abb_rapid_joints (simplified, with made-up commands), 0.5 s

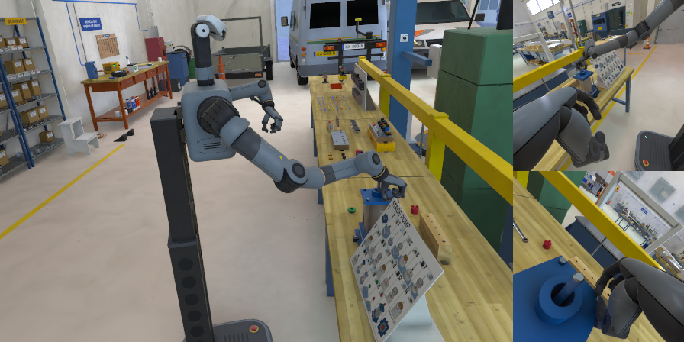R joints 40 19 -41 61 11 -50 47, 729 -131 219, 8 0 -100, 100 -2 8, 1, tips 11 33 107, 25 55 110, 6 45 64, -13 42 57. L joints -33 68 33 119 118 -84 -33, 331 381 393, -33 -28 -90, -64 77 0, 10, tips 18 -28 108, 26 -65 109, 6 -44 74, -13 -40 67. Torso joints 914. Base. Camera 45 -1383 933, 11 92 -38, 99 -15 -7
T_ROB_R: MoveAbsJ [39.8,18.8,-40.6,61.2,10.9,-50.5,46.9], v10, fine, tool0;
T_ROB_R: g_MoveTo 0.5;
T_ROB_R: Set_thumb [11.4,32.7,107.4];
T_ROB_R: Set_index [24.6,54.9,109.8];
T_ROB_R: Set_middle [5.6,44.6,64.1];
T_ROB_R: Set_ring [-13.5,41.9,57.4];
T_ROB_L: MoveAbsJ [-32.8,68.2,33.0,119.1,117.9,-83.9,-33.2], v10, fine, tool0;
T_ROB_L: g_MoveTo 10.2;
T_ROB_L: Set_thumb [17.7,-27.6,108.0];
T_ROB_L: Set_index [25.6,-64.9,109.0];
T_ROB_L: Set_middle [5.6,-43.6,74.4];
T_ROB_L: Set_ring [-13.1,-40.5,66.5];
Set_torso [914.2];
Set_base [0.0,0.0,0.0];

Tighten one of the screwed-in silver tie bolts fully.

T_ROB_R: MoveAbsJ [39.4,20.0,-39.7,64.8,11.8,-53.6,45.9], v40, fine, tool0;
T_ROB_R: g_MoveTo 6.3;
T_ROB_R: Set_thumb [11.3,27.8,107.3];
T_ROB_R: Set_index [24.8,58.8,109.6];
T_ROB_R: Set_middle [5.6,44.3,65.8];
T_ROB_R: Set_ring [-13.3,41.3,57.8];
T_ROB_L: MoveAbsJ [-32.8,68.2,33.1,119.0,117.9,-83.9,-33.3], v10, fine, tool0;
T_ROB_L: Set_thumb [18.0,-27.5,108.0];
T_ROB_L: Set_index [26.1,-65.0,109.0];
T_ROB_L: Set_middle [5.6,-43.7,74.4];
T_ROB_L: Set_ring [-13.2,-40.4,66.1];
Set_base [0.0,0.0,-0.1];
